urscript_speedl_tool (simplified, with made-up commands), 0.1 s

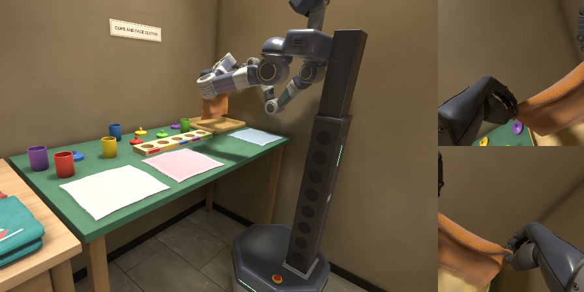R 60 149 1673, -29 94 19, -72 -34 61, 5, tips 15 37 124, 21 56 125, 4 56 126, -13 50 122, -28 52 109. L -69 149 1516, -23 94 25, 72 34 -60, 4, tips 15 -37 125, 21 -56 126, 4 -56 125, -13 -50 122, -27 -52 109. Base. Camera 417, 2 33 94, 100 -7 0

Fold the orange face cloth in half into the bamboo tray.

right: speedl(in_tool([0.000, 0.000, 0.000, 0.00, 0.00, 0.00]), a=5)
right: rq_move(253)
right: set_thumb([0.000, 0.000, 0.000])
right: set_index([0.000, 0.000, 0.000])
right: set_middle([0.000, 0.000, 0.000])
right: set_ring([0.000, 0.000, 0.000])
right: set_little([0.000, 0.000, 0.000])
left: speedl(in_tool([0.000, 0.000, 0.000, 0.00, 0.00, 0.00]), a=5)
left: rq_move(251)
left: set_thumb([0.000, 0.000, 0.000])
left: set_index([0.000, 0.000, 0.000])
left: set_middle([0.000, 0.000, 0.000])
left: set_ring([0.000, 0.000, 0.000])
left: set_little([0.000, 0.000, 0.000])
set_base([0.000, 0.000, 0.00])
